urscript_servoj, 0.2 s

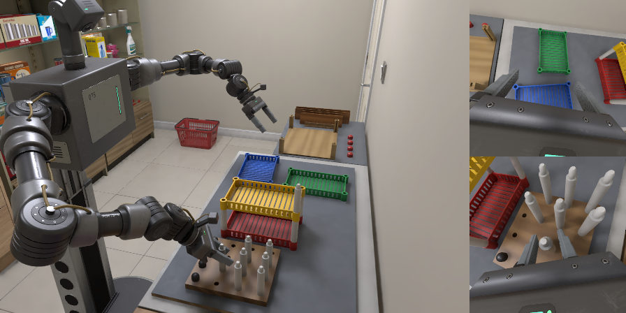R joints 70 52 -98 110 -23 -34 -84, 587 -234 81, 63 32 -71, 46 -89 0, 38. L joints 85 68 -84 110 -49 -19 -72, 613 399 237, 68 -18 -71, -26 -97 0, 110. Torso joints 805. Base. Camera 788 -986 781, -20 87 -45, 98 22 -1
servoj([1.2215, 0.9023, -1.7129, 1.9224, -0.4021, -0.5975, -1.4698]) # right
rq_move(166) # right
servoj([1.4782, 1.1946, -1.4719, 1.9121, -0.8574, -0.3385, -1.2561]) # left
rq_move(0) # left
set_torso([0.805])
set_base([0.000, 0.000, 0.0000])

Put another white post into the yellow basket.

servoj([1.2234, 0.9024, -1.7121, 1.9235, -0.4051, -0.5974, -1.4675]) # right
rq_move(254) # right
set_base([0.000, 0.000, -0.0002])
